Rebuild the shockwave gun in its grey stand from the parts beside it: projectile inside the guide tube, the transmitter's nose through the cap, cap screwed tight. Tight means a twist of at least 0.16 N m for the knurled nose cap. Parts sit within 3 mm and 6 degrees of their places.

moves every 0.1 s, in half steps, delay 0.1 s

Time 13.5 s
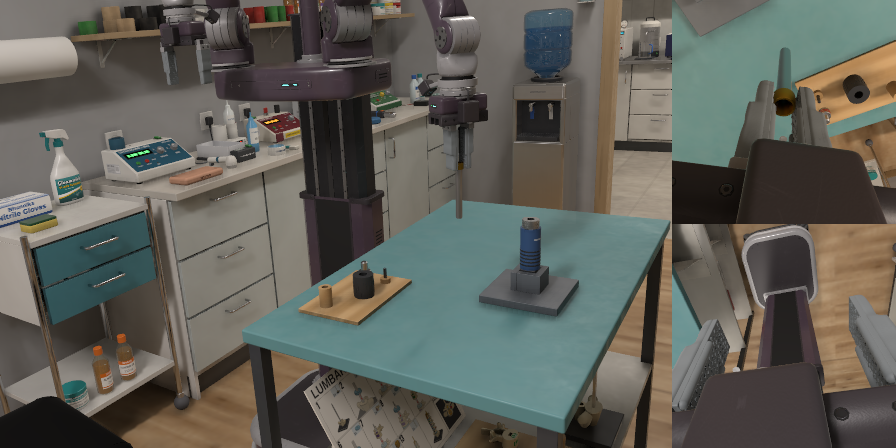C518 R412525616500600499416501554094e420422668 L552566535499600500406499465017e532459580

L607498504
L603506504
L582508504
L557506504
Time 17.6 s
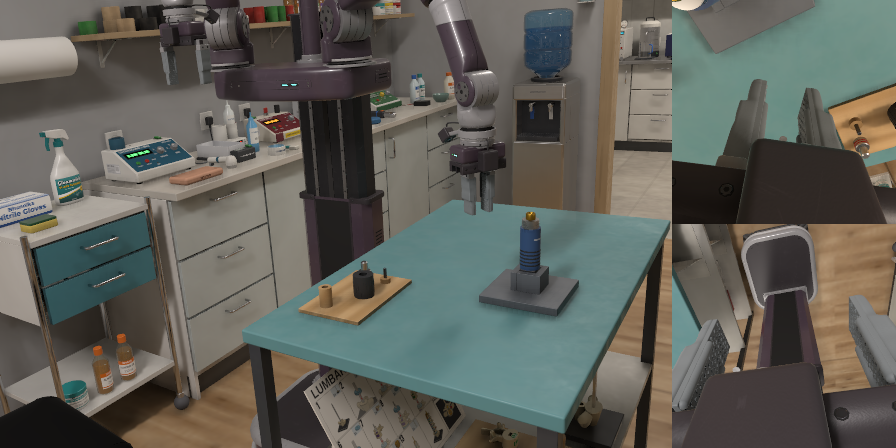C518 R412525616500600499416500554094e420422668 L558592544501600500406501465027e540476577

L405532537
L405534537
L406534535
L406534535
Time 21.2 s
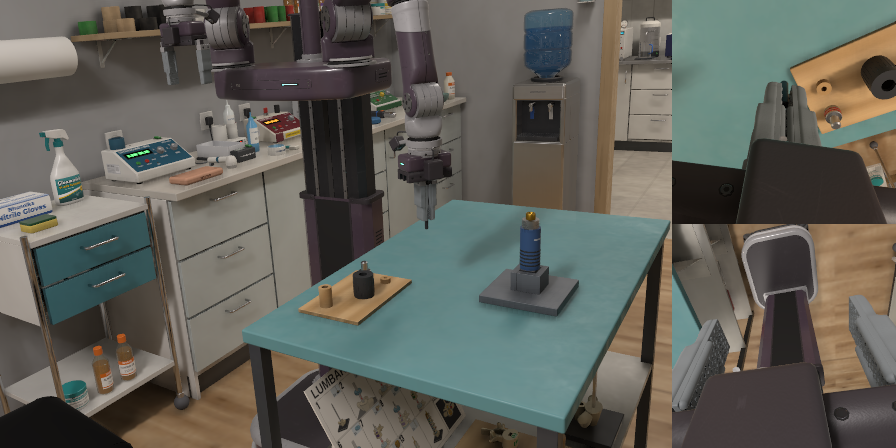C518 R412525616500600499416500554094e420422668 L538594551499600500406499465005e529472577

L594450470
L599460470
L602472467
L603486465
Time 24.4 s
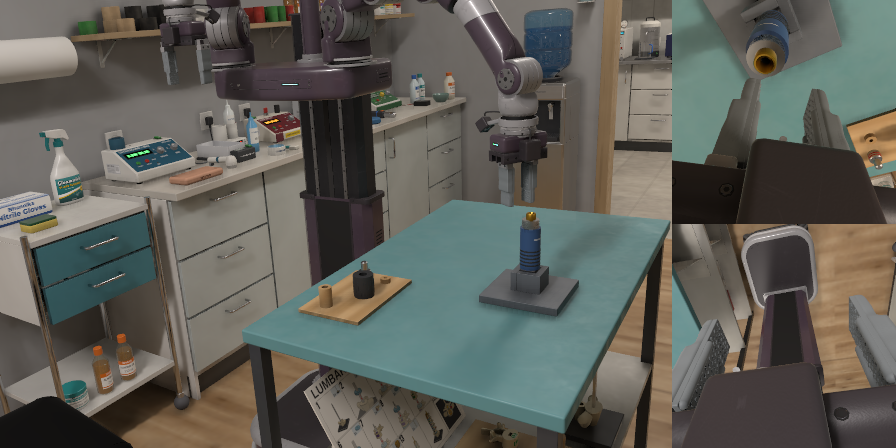C518 R412525616500600499416500554094e420422668 L575586538500600500406500465035e547480580

L404520541
L407524540
L408526539
L408528539
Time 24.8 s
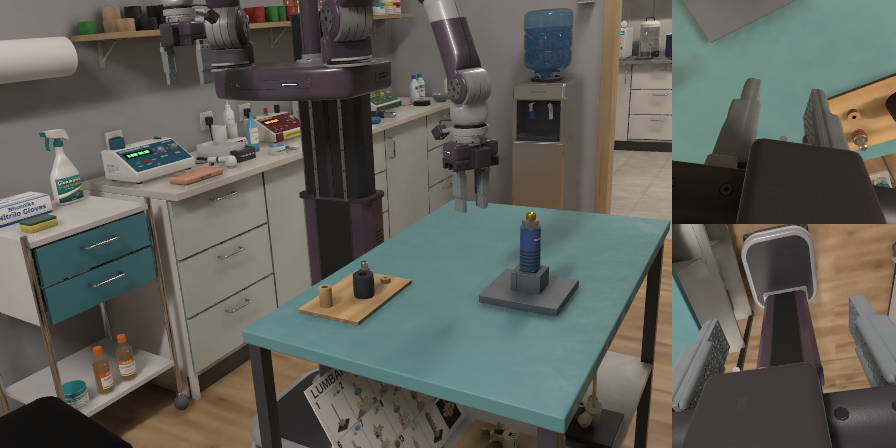C518 R412525616500600499416500554094e420422668 L555591547501600500406501465035e538473579

L409528541
L409526541
L407526540
Re500502500 L407528540e444512481
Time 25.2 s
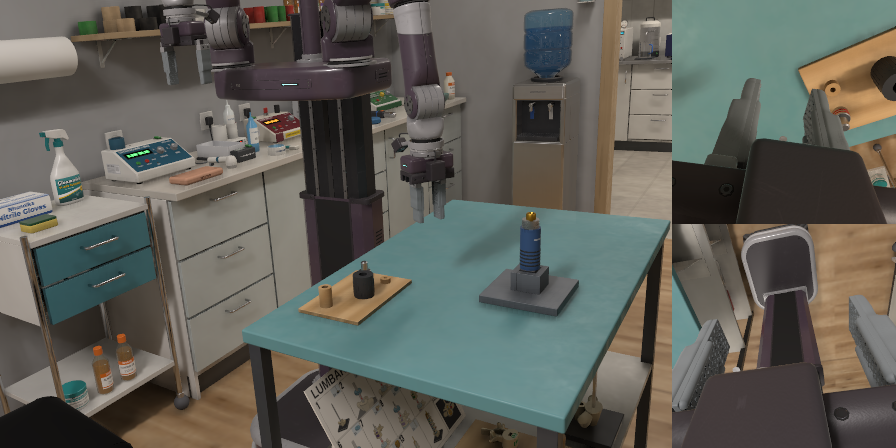C518 R412525616500600499416500554094e420422668 L535597555501600500406501465035e527474577

L407528540e442516482
L410528540e435520485
L416538536e435532485
L431556530e440554481
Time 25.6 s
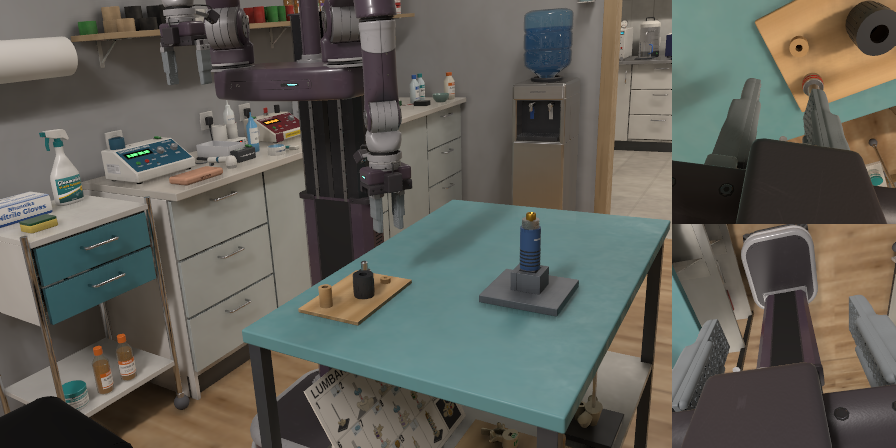C518 R412525616500600499416500554094e420422668 L515604563500600500407500465035e514477573

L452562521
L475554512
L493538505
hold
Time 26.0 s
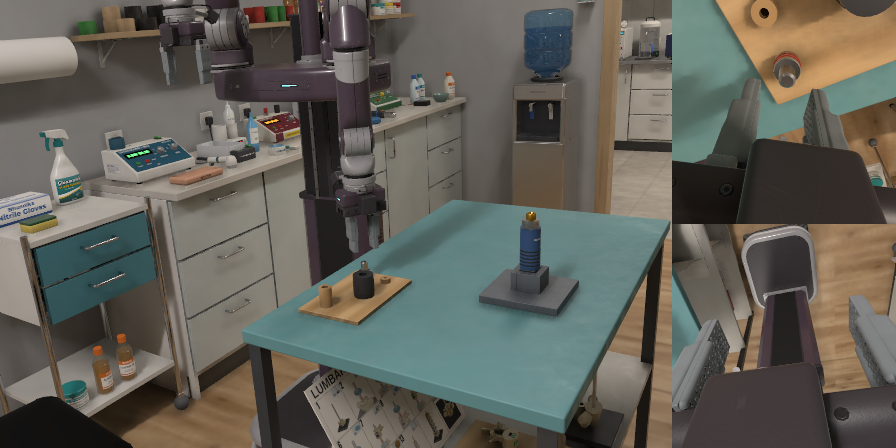C518 R412525616500600499416500554094e420422668 L504617568500600501407501465035e504491570

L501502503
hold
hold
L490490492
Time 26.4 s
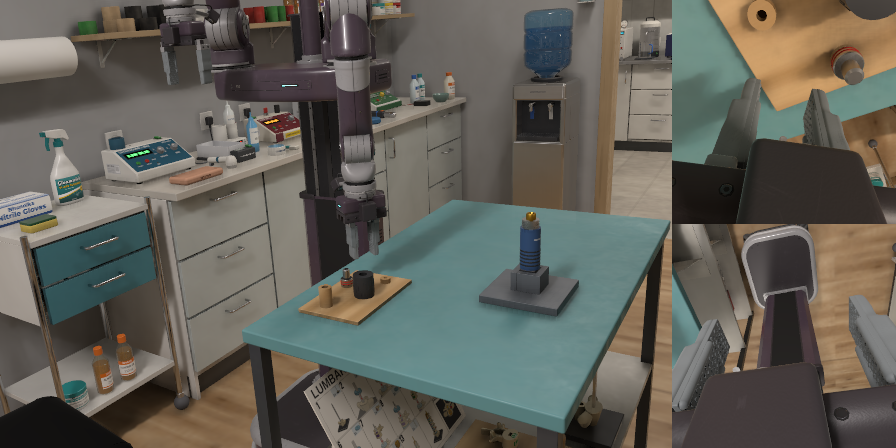C518 R412525616500600499416500554094e420422668 L504618568500600500406500465035e504491570

L482482483
L467486473
L457496465
L464506471
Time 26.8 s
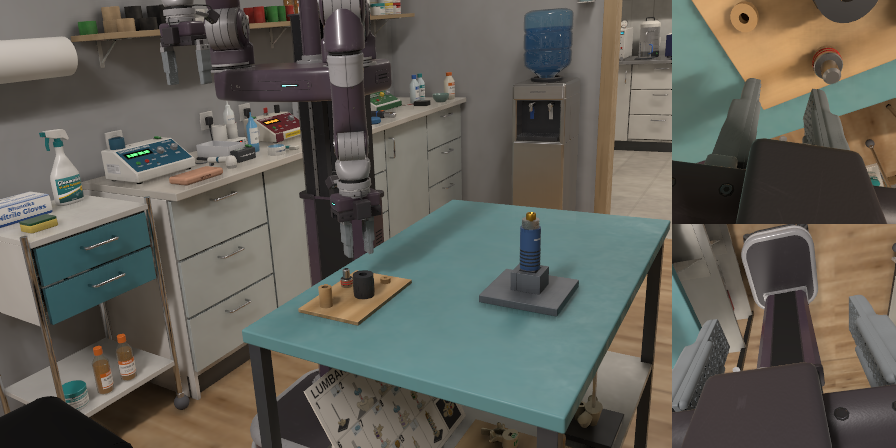C518 R412525616500600499416500554094e420422668 L498616563500600500406500465035e498490569

L478512481
L490510492
L496502498
hold
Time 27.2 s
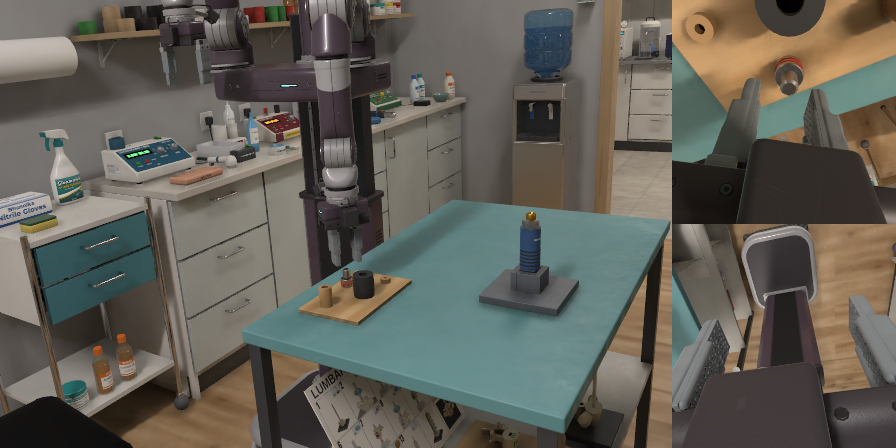C518 R412525616500600499416500554094e420422668 L494618559500600501407500465035e496492569

hold
L497514501
L495530497
L495530497
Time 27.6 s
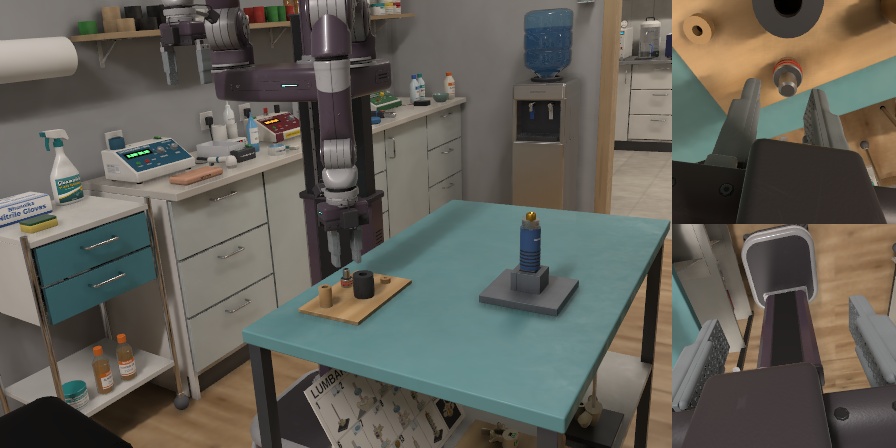C518 R412525616500600499416500554094e420422668 L494621559500600500406500465035e495496569

L498522499
L501512503
hold
hold
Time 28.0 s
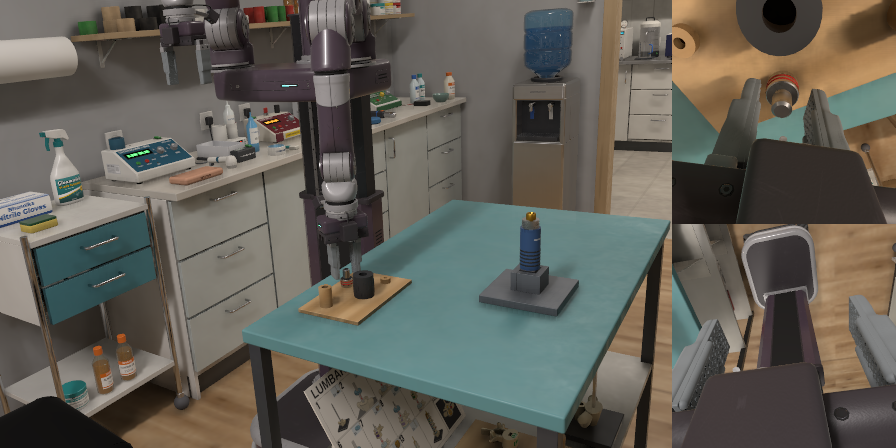C518 R412525616500600499416500554094e420422668 L493625558500600500406500465035e495499569

L498496504500500500464
hold
hold
L501498503
